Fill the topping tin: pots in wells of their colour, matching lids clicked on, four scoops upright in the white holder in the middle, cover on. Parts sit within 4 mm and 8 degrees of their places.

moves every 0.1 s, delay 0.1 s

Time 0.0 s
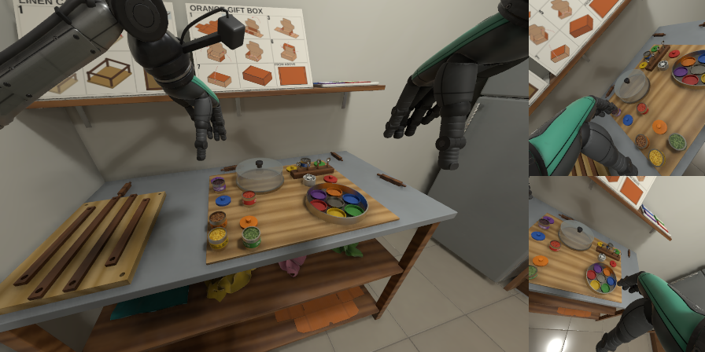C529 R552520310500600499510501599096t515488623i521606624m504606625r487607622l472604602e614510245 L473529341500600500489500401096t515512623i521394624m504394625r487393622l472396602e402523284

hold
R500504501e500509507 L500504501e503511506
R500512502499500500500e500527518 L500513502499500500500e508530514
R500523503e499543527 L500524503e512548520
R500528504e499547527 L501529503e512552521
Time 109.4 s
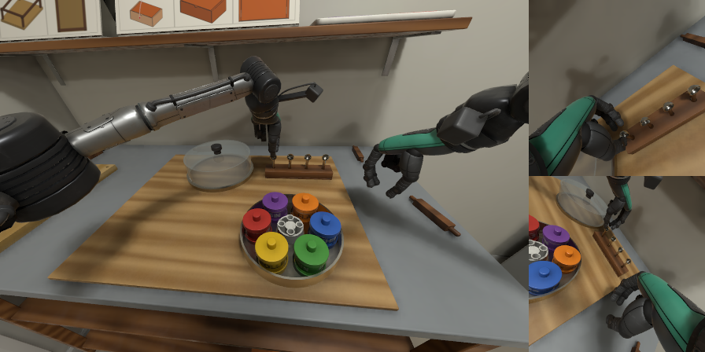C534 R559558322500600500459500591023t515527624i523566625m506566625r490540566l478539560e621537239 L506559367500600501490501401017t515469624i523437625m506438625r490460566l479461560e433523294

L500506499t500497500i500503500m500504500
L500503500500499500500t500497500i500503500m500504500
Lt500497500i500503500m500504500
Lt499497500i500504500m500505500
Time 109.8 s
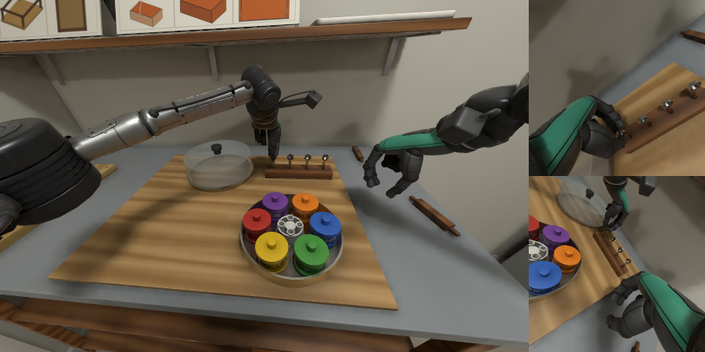C534 R559558322500600500459500591023t515527624i523566625m506566625r490540566l478539560e621537239 L506561367500600500490500400008t516465624i523441625m506444625r490460566l479461560e432524294

Lt499497500m500505500
Lt500501500i500504500m501500500
Lt500498499i500499500m500501499
L500497500t501493498i500501499m500503498r500500499l500500499
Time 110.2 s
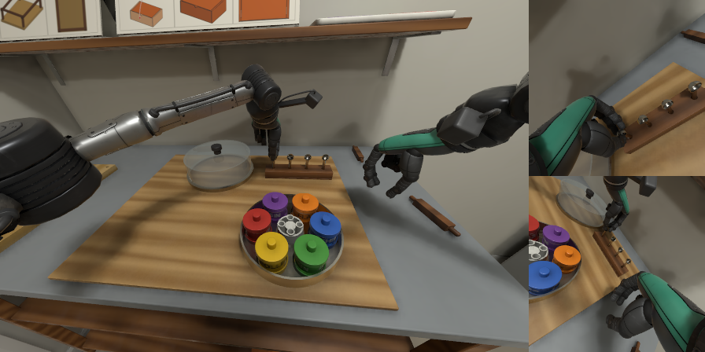C534 R559558322500600500459500591023t515527624i523566625m506566625r490540566l478539560e621537239 L506561367500600500490500400006t515466625i524444625m507446626r490460566l479461560e432524294

L500488500t501488497i499502499m499505498r500500497l500500497
L500478499t501488496i499505498m499506497l501500497e502488498
L500475496t500490497r500500497
L501478491i499506498r500500497l501499497
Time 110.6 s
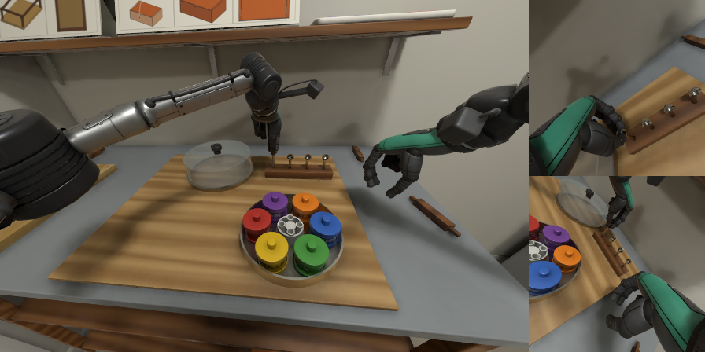C534 R559558322500600500459500591023t515527624i523566625m506566625r490540566l478539560e621537239 L506554366500600501490501400003t516463624i523443625m506447625r490460563l479461557e433521293

L502481477t500494499i499504499m500504499
L503484463501501500500t500494498r500500497l500500498
L504486452t500493498r500500497l500500498e480489493
L505488445t500491497i499505498m500505497l500500498
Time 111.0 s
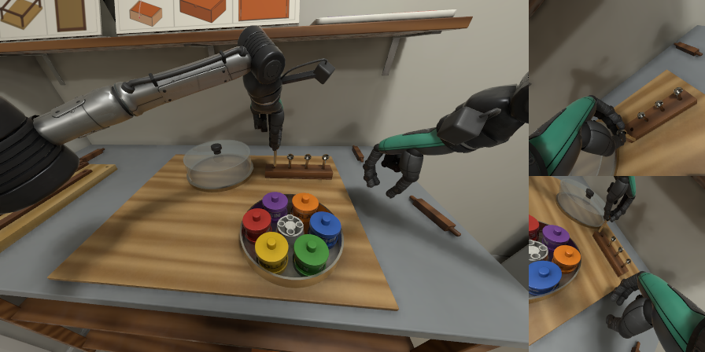C534 R559558322500600500459500591023t515527624i523566625m506566625r490540566l478539560e621537239 L507548356500600502490502401004t516463624i523443625m506447626r490460560l479461554e429518292

L505490442500500500500t500490497r500499498l500499498
L505493442501500500500i499506498
L505494443r499499499l500499499e493491495
L505494442r499499499l500499499e496488495
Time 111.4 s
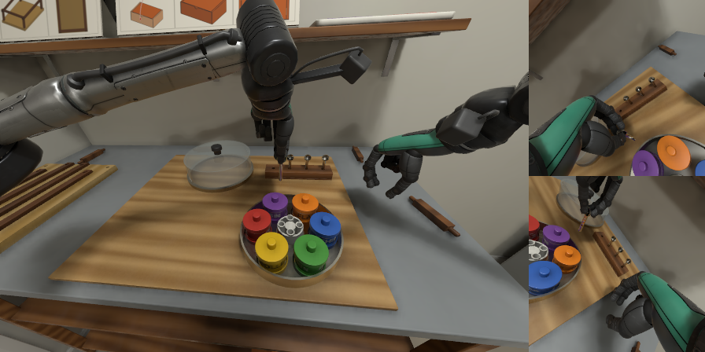C534 R559558322500600500459500591023t515527624i523566625m506566625r490540566l478539560e621537239 L509545330501600504490504401003t516463624i523443625m506447625r490459557l479460552e422514289

L505494443500500501500
L504496447
L504496458r500499499l500499499
L502498469499501500500
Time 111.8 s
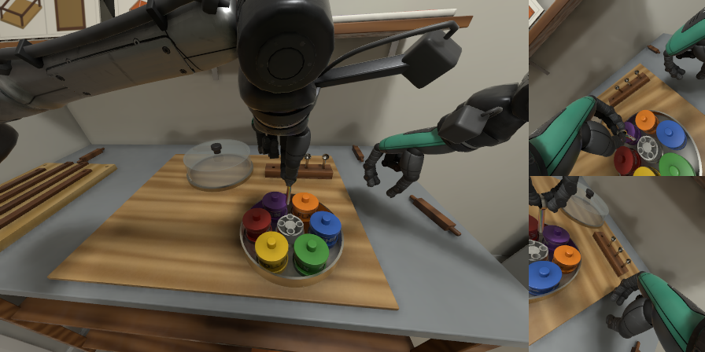C534 R559557322500600500459500591023t515527624i523566625m506566625r490540566l478539560e621537239 L510543309500600505490505401003t516463624i523443625m506447625r490458557l478459551e422510288

L501499483
Lt500491497i499504498m499504498r500499500
Lt499493498i500503499m500503499
hold
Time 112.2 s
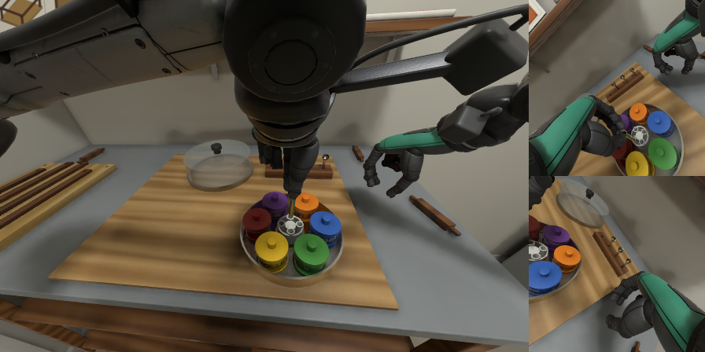C534 R559557322500600500459500591023t515527624i523566625m506566625r490540566l478539560e621537239 L510542304500600505489505401003t515463624i523443625m506447625r490457556l478458551e422510287

L500501500l500500501
L499507500501500499500i499504499
L499515501501500497500
L498519502501500497500e492508500
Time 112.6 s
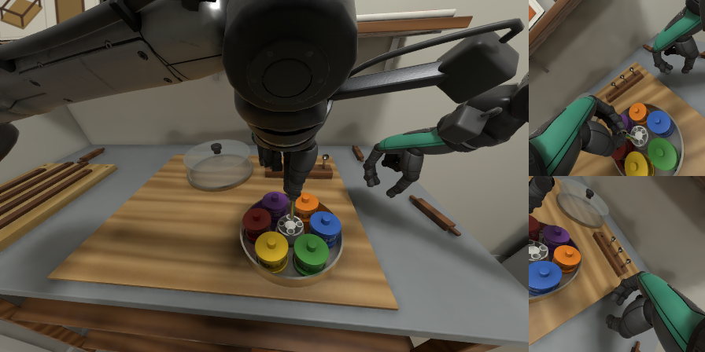C534 R559557322500600500459500591023t515527624i523566625m506566625r490540566l478539560e621537239 L510545305502600505489506401004t515463624i524443625m507446626r490457556l478458551e421512288

Re500496499 L499519501501500498500
L499515500
L500512500
L500511500
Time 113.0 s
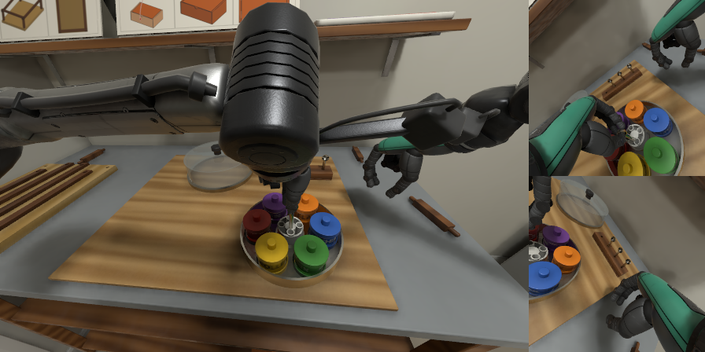C534 R559558322500600501459500591023t515527624i523566625m506566625r490540566l478539560e621537239 L510552305504600506489507401004t515463624i524443625m507446626r490457556l478458551e420514288

L500509500
hold
hold
hold
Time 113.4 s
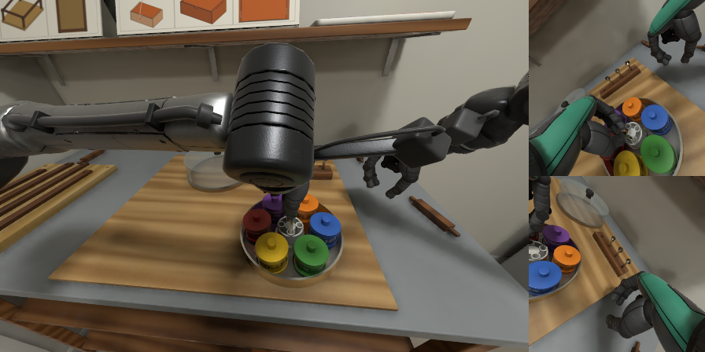C534 R559558322500600500459500591023t515527624i523566625m506566625r490540566l478539560e621537239 L510555305504600506489507401004t515463624i524443625m507446626r490457556l478458551e419515288

L500505500
L500511500
L500512500
L500509499t500495498i499503499
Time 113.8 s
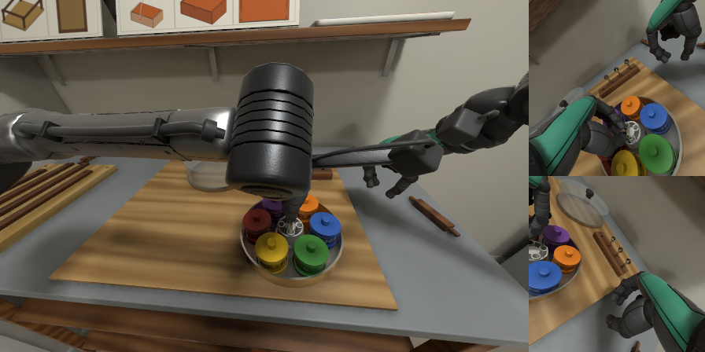C534 R559558322500600500459500591023t515527624i523566625m506566625r490540566l478539560e621537239 L510558305504600506489506401004t515463624i524443625m507446626r490457556l478458551e419516289

L500506499t500498500i500501500m500501500
Lt500501500i500499500m500499500
Lt500501500i500499500m500498500
L500499500t500502500i500498500m500498500
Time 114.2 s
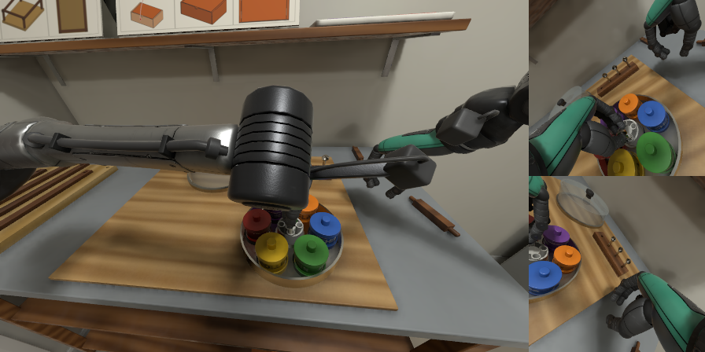C534 R559558322500600500459500591023t515527624i523566625m506566625r490540566l478539560e621537239 L510560305504600506489507401006t515465625i524442626m507446626r490457556l478458551e419518289

Lt500502500i500497500m500497500
L500497500t500503500i500496500m500496500
L500490500t500502500i500498500m500494500r500502502l500501501
L500483502t500501500m500496500r500501504l501503503
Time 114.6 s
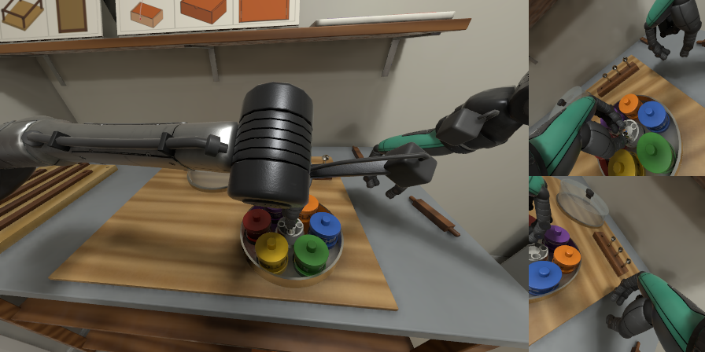C534 R559558322500600500459500591023t515527624i523566625m506566625r490540566l478539560e621537239 L510558305504600506489506401013t515468625i524438625m507441626r490458557l478458552e419517289

L501481509t500505500i500496500m500493500r500501503l501501503
L502483520499500500500r500501507l501501505
L504488533r500501505e504496500
L505492544499499501500t500501500r500501505l500501504
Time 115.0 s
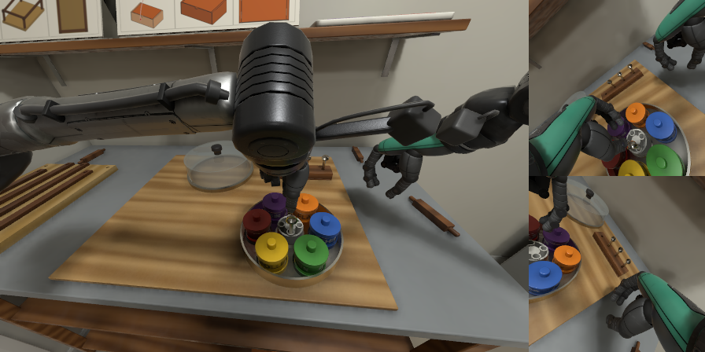C534 R559558322500600500459500591023t515527624i523566625m506566625r490540566l478539560e621537239 L511552311504600505489506401022t515472625i524435625m507434626r490459563l478460556e420516289

L506496549499499501500
L506500551499500501500
L506503552499500500500l501500501
L506503552499500500500e518505506
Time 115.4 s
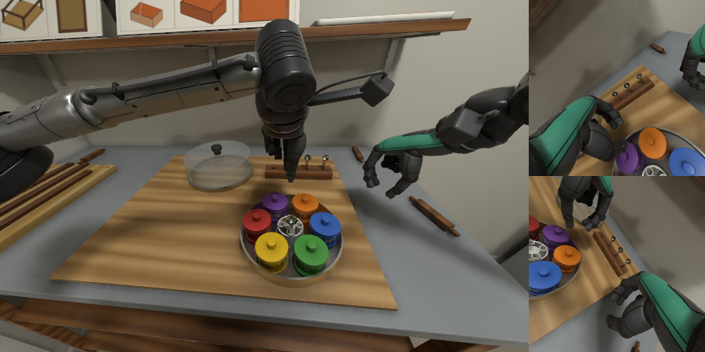C534 R559558322501600500459500591023t515527624i523566625m506566625r490540566l478539560e621537239 L514551334502600502490503401023t515472625i524434625m507434626r490460566l478461559e426517291

L506505551e520502505
L506505551500500501500
L506506548500499501500
L505506544
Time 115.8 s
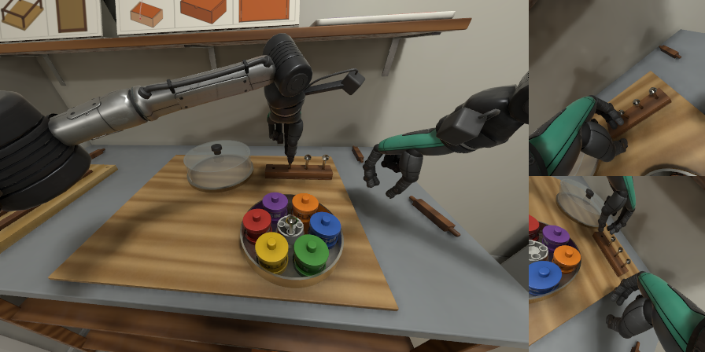C534 R559558322501600500459500591023t515527624i523566625m506566625r490540566l478539560e621537239 L516553352501600500490500401023t515472625i524434625m507434626r490460566l479461559e433518293

L504505535500500500500
L502504525500500500500
L501502513
hold
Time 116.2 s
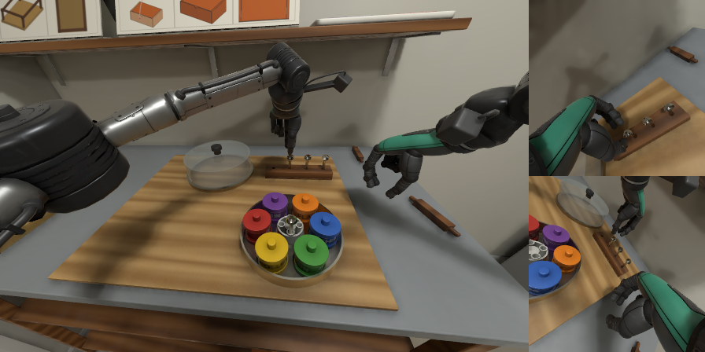C534 R559558322500600500459500591023t515527624i523566625m506566625r490540566l478539560e621537239 L518555366500600499490499400023t515472625i524434625m507434626r490460566l479461559e444521294

hold
hold
L501506500t500497500i500503500m499504500
L502512500t500494500i500505500m499506500
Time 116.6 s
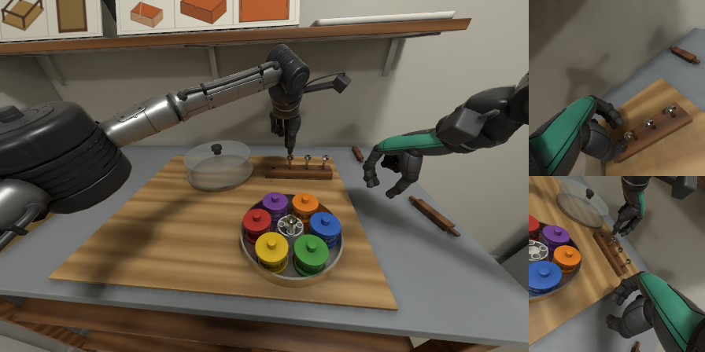C534 R559558322500600500459500591023t515527624i523566625m506566625r490540566l478539560e621537239 L518555366500600500490500400023t515472625i524434625m507434626r490460566l479461559e444521294

L502514500i500505500m500506500
L501512499501500500500t500495500i500506500m500506500
L500509499t500495500i500506500m500506500
L500507499t500495500i500506500m500506500e498499500
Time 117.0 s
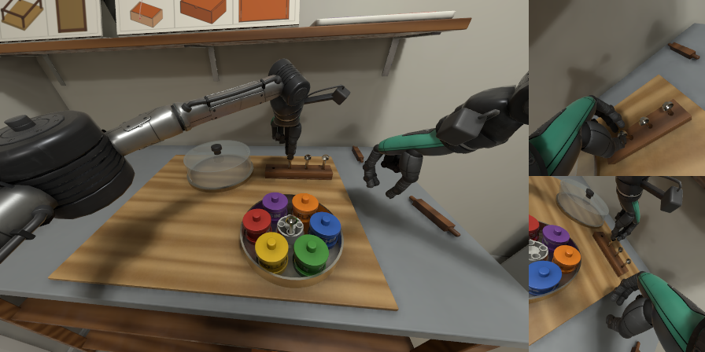C534 R559558322500600500459500591023t515527624i523566625m506566625r490540566l478539560e621537239 L519560366500600500490500400010t515466625i524441626m506441626r490460566l479461559e444523294

L500503500t500495500i500506500m500506500
Lt500497499i499502499m500502499
R500499500 Lt501493497i499503498m500503497r500500499l500500499
Lt501488495i498504497m500504496r500500497l500500497
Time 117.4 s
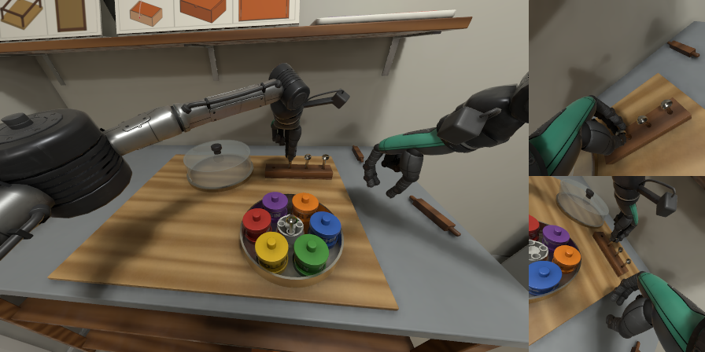C534 R559558322500600500459500591023t515527624i523566625m506566625r490540566l478539560e621536239 L519561366500600501490501400004t515464625i524444626m506445626r490460566l479461559e443523294

L499498500t501488496i499505498
L500489500i499506498r500500497l501500497
L500480499m499505498r500500497l501499498
L500476497l501499498
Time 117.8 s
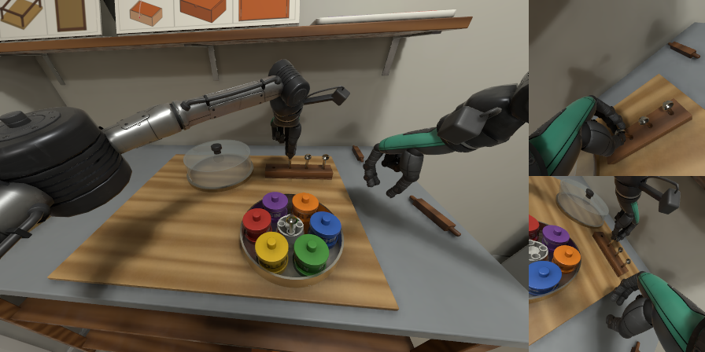C534 R559557322500600500459500591023t515527624i523566625m506566625r490540566l478539560e621536239 L519557365500600501490501400003t515462624i524444625m506445625r490460562l479460556e444521294

L499478494r500500497l500500498
L496480482
L494483469501501500500r500499497l500500498
L491486457e470489495
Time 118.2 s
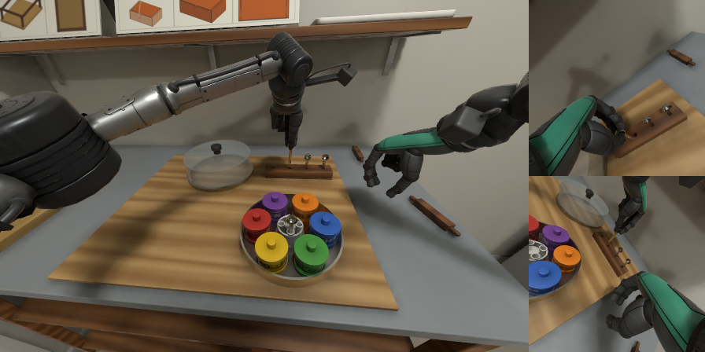C534 R559558322500600500459500591023t515527624i523566625m506566625r490540566l478539560e621536239 L517550359500600501490501401002t515462624i524444625m506445625r490460559l479460553e439518293

L489487450
L489489447500500501500r500499498l500499499
L489491447
L489493446500500500500e478492492
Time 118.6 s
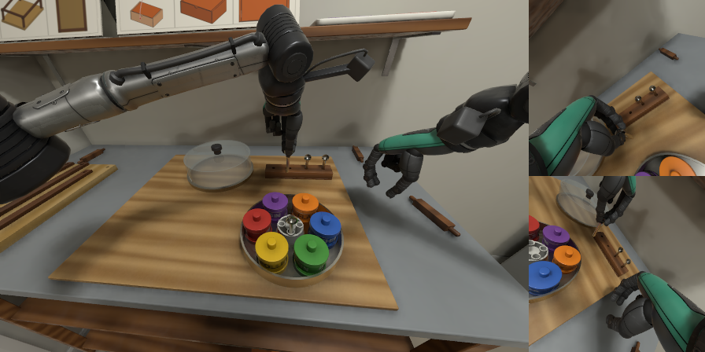C534 R559558322500600500459500591023t515527624i523566625m506566625r490540566l478539560e621536239 L512545338500600503489503401002t515462624i524444625m506445625r490459557l478459552e427515291

L489494446500500500500r499499499l500499499e478491491
L489494448
L490495452500500501500
L492496462
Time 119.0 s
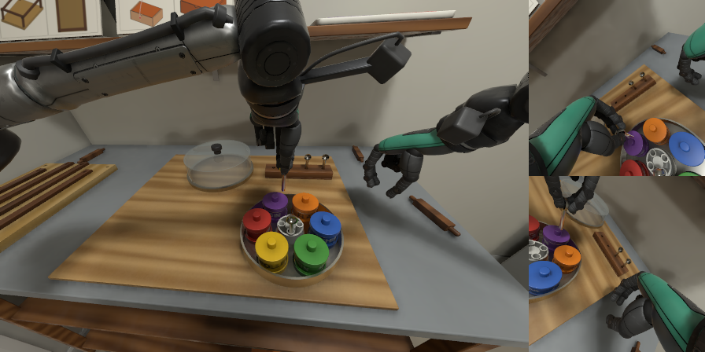C534 R559558322500600500459500591023t515527624i523566625m506566625r490540566l478539560e621536239 L508543319501600504490504401002t515462624i524444625m506445625r490458556l478458551e421512288

L495498473
L497499485
hold
hold
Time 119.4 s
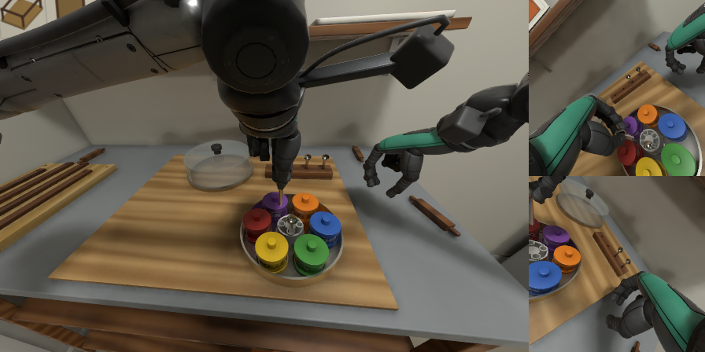C534 R559557322500600500459500591023t515527624i523566625m506566625r490540566l478539560e621536239 L506542310500600505490505401002t515462624i524444625m506445625r490458556l478458551e418511286

hold
L501508500498500499500
L501517500496500498500
L501521500496500498500e494508501
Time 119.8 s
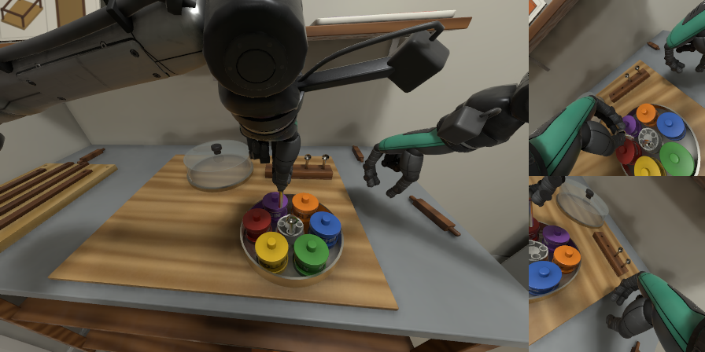C534 R559557322500600500459500591023t515527624i523566625m506566625r490540566l478539560e621536239 L506544310501600503490503401002t515462624i524444625m506445625r490458556l478458551e418511287

L501519500497500498500e495508501
L500516500e497507501
L500514500
L500510500
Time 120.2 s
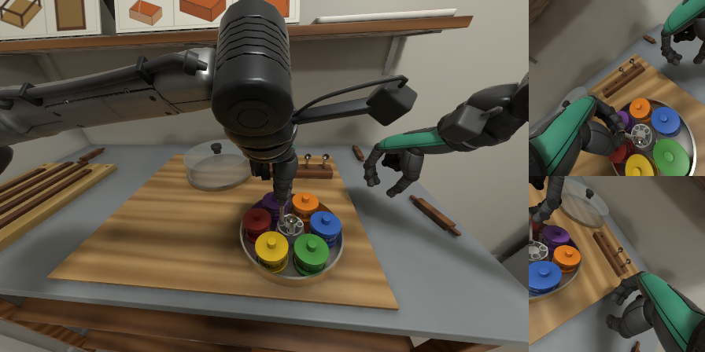C534 R559557322500600500459500591023t515527624i523566625m506566625r490540566l478539560e621536239 L506552310503600499490499401002t515462624i524444625m506445625r490458556l478458551e417515287

L500508499
L500505499
hold
hold
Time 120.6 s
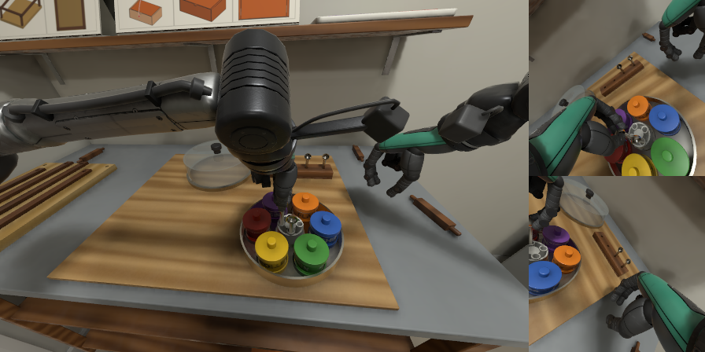C534 R559557322500600500459500591023t515527624i523566625m506566625r490540566l478539560e621536239 L507555309503600499490499401002t515462624i524444625m506445625r490458556l478458551e416516288

hold
R495498508500503500500 L500505500
R488497517500506500500 L500510500i498507498m500504499r500499500
R480496528500509500500 L499512500
R476494536500512500500 L499509500t501492498i499505498m500503499
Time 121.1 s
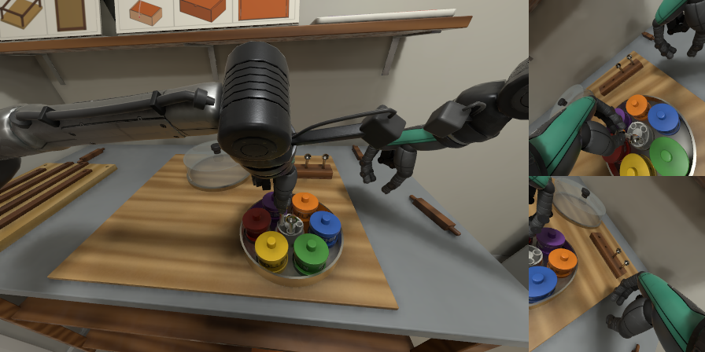C534 R557557325500600500463500593023t515527624i523566625m506566625r490540566l478539560e619536243 L507557310503600499490499401002t515462624i524444625m506445625r490458556l478458551e416517288

R472493541500515500500 L500506500t500497499i500502499m500501499
R471494542500516500500 L500503500t500501500i500499500m500500499r500501500
R470494543501516500500 Li500498500m500499500
R471495544501516500500 L500499500t500502500i500498500m500498500
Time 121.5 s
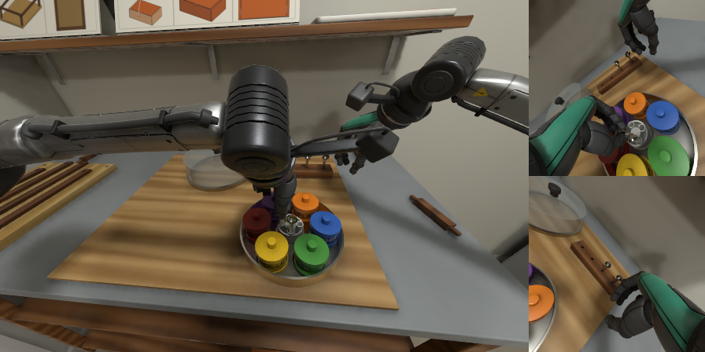C534 R546554341500600499482501598023t515527624i523566625m506566625r490540566l478539560e607535261 L507560310503600499489499401004t515464624i524444625m506445625r490457556l478458551e416519288

R472496542501515500500 L500498500t500502500i500497500m500497500
R474497538501514500500 L500496500t500503500i500496500m500496500
R479500530502511500500 L499490499500501500500m500496500r500500502l500501501
R486503521502508500500 L498485500500503500500r500501504l500502504
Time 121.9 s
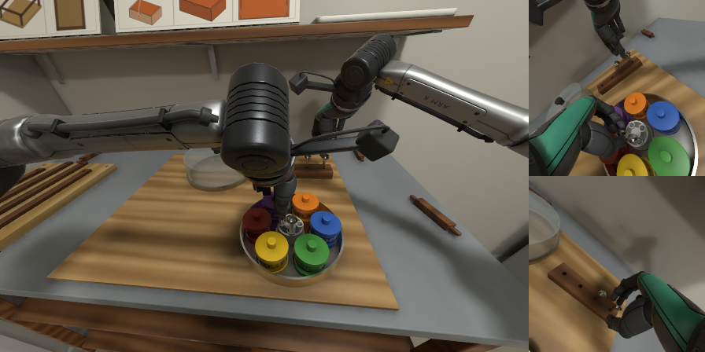C534 R533553360500600498505502600023t515527624i523566625m506566625r490540566l478539560e585530276 L507559310503600499489499401011t515467624i524440625m506441625r490458556l478458551e416518288

R494503510 L494484504501509500500t500506500i500494500m500493500l500501503
R498500503 L489487508501514500500t500512500i499489500m500488500r500501506l501501505
L484492510501517500500t500515500i499486500m500486500e474504487
L482497512500518500500r500500504l500500503
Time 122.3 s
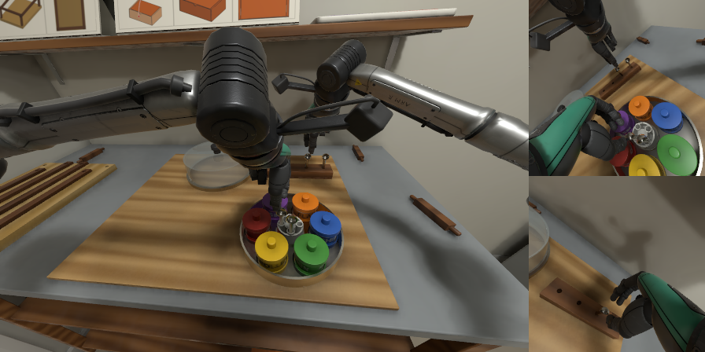C534 R531554364500600500510500600023t515527624i523566625m506566625r490540566l478539560e582530278 L503553312503600499475500403029t514475624i524431625m506431625r490459562l478460556e409519285

L481500512500519500500r500500502l500500502
L481501513501518500500r500500502
L481501513501518500500
L482502513501518500500l501500501
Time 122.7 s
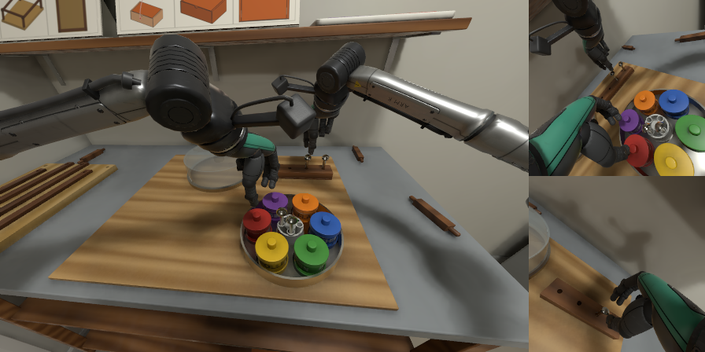C534 R531554364500600500510500600023t515527624i523566625m506566625r490540566l478539560e582530278 L496554317502600499451500413044t514483624i523424625m506424625r490460565l478460558e399524279

L482503512501518500500
L482503512501518500500
L481503513501518501500
L481504513501518501500
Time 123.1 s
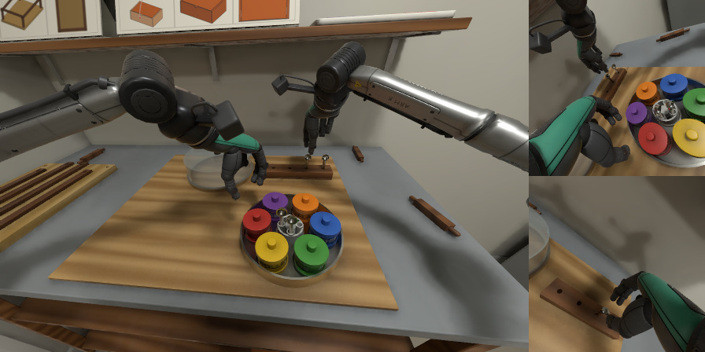C534 R531554364500600500510500600023t515527624i523566625m506566625r490540566l478539560e582530278 L488555323501600499430500429044t514483624i523424625m506424625r490459566l479460559e393528275

L482504512500518500500
L482504512500518500500l500501500
L483504511501517500500e497503497
L486504510501515500500
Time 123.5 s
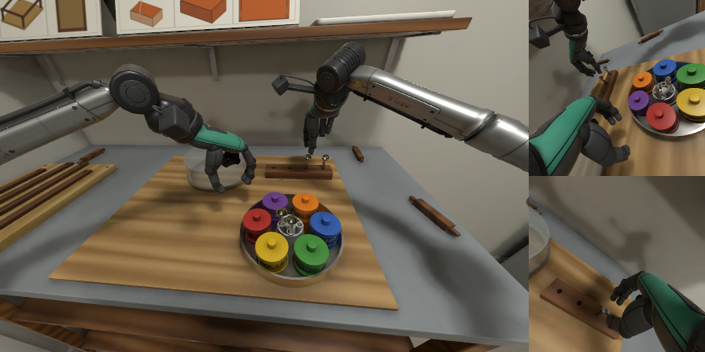C534 R531554364500600500510500600023t515527624i523566625m506566625r490540566l478539560e582530278 L481557328500600500414500449044t514483624i523424625m506424625r490460566l479461559e390531273

L491502506501510500500
hold
hold
hold
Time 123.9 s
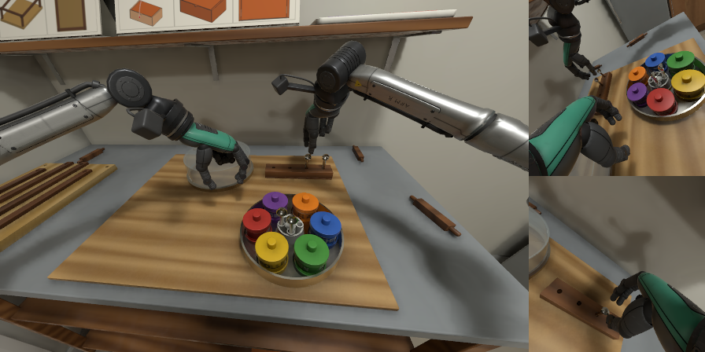C534 R531554364500600500510500600023t515527624i523566625m506566625r490540566l478539560e582530278 L478557330500600500408501460044t514483624i523424625m506424625r490460566l479461559e390532272

hold
R499506500500501499500t500503500i500499500m500497500
R498511500t500506500i500496500m500495500
R498514500m500495500
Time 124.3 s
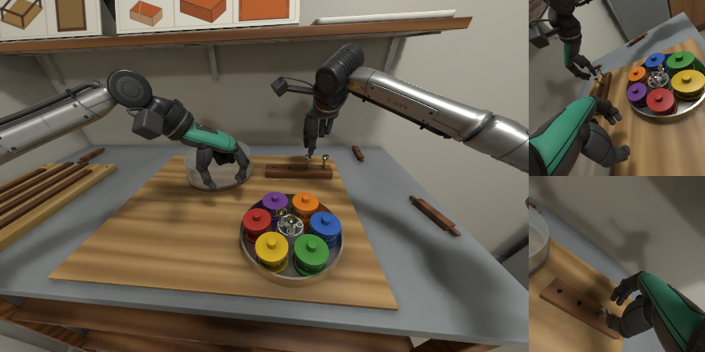C534 R531556364500600500511500599021t515529624i523565625m506564626r490540566l478539560e582530278 L478558330500600500408500460044t514483624i523424625m506424625r490460566l479461559e390532272

R499512500t500505500i500496500m500494500
R499510500t500505500i500496500m500494500
R500506500i500496500m500494500
Rt500505500i500496500m500494500
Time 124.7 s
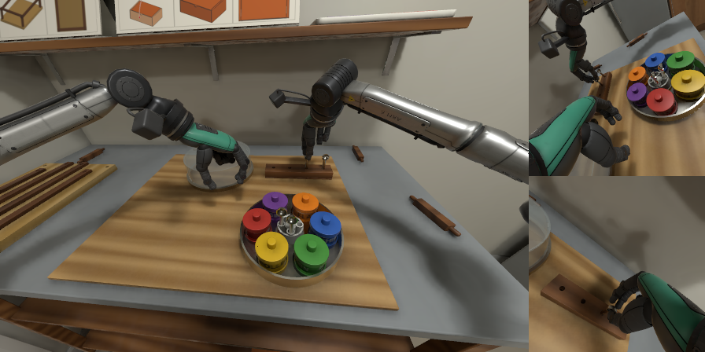C534 R530561365501600500511500599007t515536625i523559625m506556626r490540566l478539560e583533278 L478557330500600500409500460044t514483624i523424625m506424625r490460566l479461559e390532272

R500500499t500503500i500496500m500494500
Rt500502499i501500500m500499499
Rt501507497i500499499m500498497r500500499l501500499
R500499500t501512496i499497499m499496497r500500497l501500497
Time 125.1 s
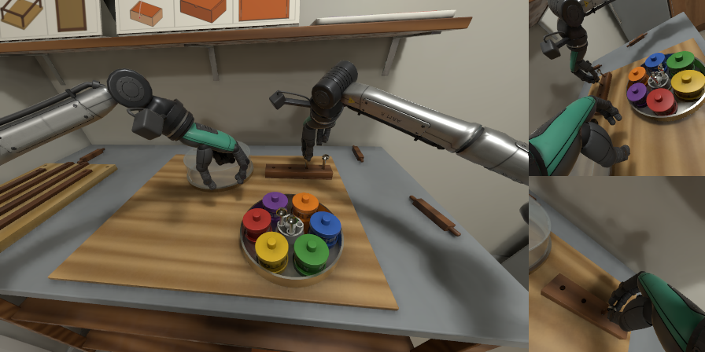C534 R530561364501600500511500599005t515537624i524558625m507555625r490540566l478539560e583533278 L478558330500600500409500460044t514483624i523424625m506424625r490460566l479461559e390532272

R500490500t501512496i499495498m499494497
R500480499r500500497l501500497
R499476498i499494498r500500497l501500498
R499478494t500508497i499495498m500496498l500500498
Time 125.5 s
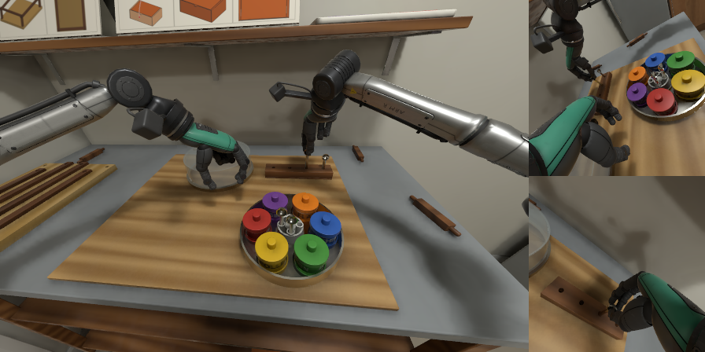C534 R530556364500600500511500599003t516538624i524558625m506554625r490540563l479539556e582531278 L478557330500600500409500460044t514483624i523424625m506424625r490460566l479461559e390532272

R496480482t500506498i499496499m500497499r500500497l500500498
R492483469l500500498
R489485458501500501500t500508498r500501497l500501498
R487487451t500509497i499495498m500496498l500501498
